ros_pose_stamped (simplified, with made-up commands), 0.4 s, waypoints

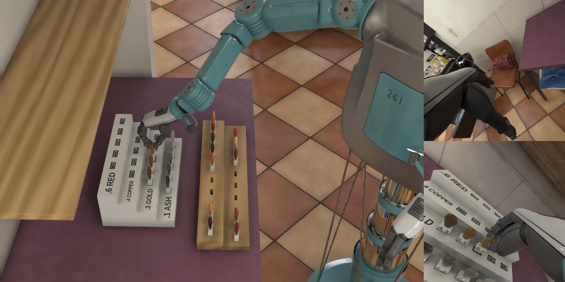R 446 -573 122, 12 -11 -99, 62 -77 16, 4, tips 15 38 124, 24 57 125, 6 58 124. L 373 170 270, 0 0 -100, -100 0 0, 96, tips 15 12 123, 21 -106 124, 4 -106 125. Base. Camera 1169 433 1247, -51 -54 -67, -72 69 0
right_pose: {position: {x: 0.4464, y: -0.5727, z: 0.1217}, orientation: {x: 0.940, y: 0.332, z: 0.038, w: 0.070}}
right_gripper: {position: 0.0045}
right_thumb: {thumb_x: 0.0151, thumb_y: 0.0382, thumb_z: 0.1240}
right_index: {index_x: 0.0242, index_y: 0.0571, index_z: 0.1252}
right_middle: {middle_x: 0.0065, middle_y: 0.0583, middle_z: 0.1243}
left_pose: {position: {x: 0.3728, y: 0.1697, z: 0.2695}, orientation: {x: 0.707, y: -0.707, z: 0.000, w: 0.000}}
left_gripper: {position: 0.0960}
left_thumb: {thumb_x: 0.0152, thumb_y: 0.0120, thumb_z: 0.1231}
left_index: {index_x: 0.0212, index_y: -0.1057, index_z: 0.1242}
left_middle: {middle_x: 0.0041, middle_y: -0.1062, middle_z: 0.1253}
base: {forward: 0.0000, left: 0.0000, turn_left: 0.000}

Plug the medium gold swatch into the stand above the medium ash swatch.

right_pose: {position: {x: 0.4441, y: -0.5721, z: 0.1048}, orientation: {x: 0.940, y: 0.332, z: 0.036, w: 0.069}}
right_gripper: {position: 0.0000}
right_thumb: {thumb_x: 0.0181, thumb_y: 0.0582, thumb_z: 0.1160}
right_index: {index_x: 0.0219, index_y: 0.0468, index_z: 0.1212}
right_middle: {middle_x: 0.0055, middle_y: 0.0473, middle_z: 0.1193}
left_pose: {position: {x: 0.3732, y: 0.1694, z: 0.2695}, orientation: {x: 0.707, y: -0.707, z: 0.000, w: 0.000}}
base: {forward: -0.0001, left: 0.0000, turn_left: 0.000}
